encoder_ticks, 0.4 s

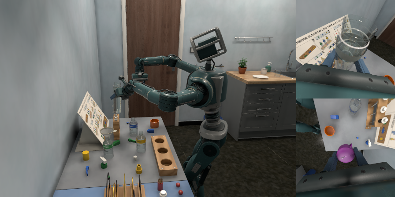R joints 111 0 -99 62 -67 91 -70, 505 42 288, 0 1 -100, 76 65 1, 49. L joints 125 78 -120 115 78 -36 16, 543 310 306, 78 -30 -54, -43 -89 -13, 54. Torso joints 449. Base. Camera -165 1419 753, 38 -87 -33, -92 -40 1
3306,2053,917,2758,1281,3087,1252,49,3468,2933,682,3354,2931,1635,2227,54,449,0,0,2048

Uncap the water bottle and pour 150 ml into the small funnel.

3306,2053,917,2759,1281,3086,1253,40,3557,2984,712,3340,2956,1465,2128,45,448,0,0,2048
